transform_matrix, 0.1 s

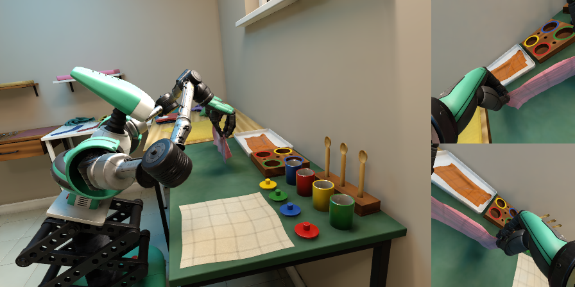R 564 -138 930, -1 1 -100, 100 -4 -1, 0, tips 15 32 124, 23 45 124, 5 45 124, -13 47 121, -28 49 109. L 574 60 930, 2 0 -100, -100 4 -2, 0, tips 16 -35 124, 17 -49 125, 4 -45 125, -12 -47 121, -27 -49 109. Base. Camera 376 -1005 1189, 16 94 -31, 97 -20 -11
right matrix: 0.042 0.999 -0.012 0.564 0.999 -0.042 0.006 -0.138 0.006 -0.013 -1.000 0.930; gripper: 0.000; thumb: 0.015 0.032 0.124; index: 0.023 0.045 0.124; middle: 0.005 0.045 0.124; ring: -0.013 0.047 0.121; little: -0.028 0.049 0.109
left matrix: -0.045 -0.999 0.015 0.574 -0.999 0.045 0.000 0.060 -0.001 -0.015 -1.000 0.930; gripper: 0.000; thumb: 0.016 -0.035 0.124; index: 0.017 -0.049 0.125; middle: 0.004 -0.045 0.125; ring: -0.012 -0.047 0.121; little: -0.027 -0.049 0.109
base: 0.000 0.000 0.000

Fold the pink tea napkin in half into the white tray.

right matrix: 0.041 0.999 -0.010 0.572 0.999 -0.041 0.008 -0.113 0.007 -0.010 -1.000 0.929; thumb: 0.017 0.050 0.118; index: 0.019 0.038 0.120; middle: 0.005 0.042 0.122
left matrix: -0.045 -0.999 0.015 0.583 -0.999 0.045 0.002 0.086 -0.003 -0.015 -1.000 0.929; thumb: 0.017 -0.052 0.118; index: 0.019 -0.036 0.120; middle: 0.005 -0.041 0.123; ring: -0.012 -0.048 0.121
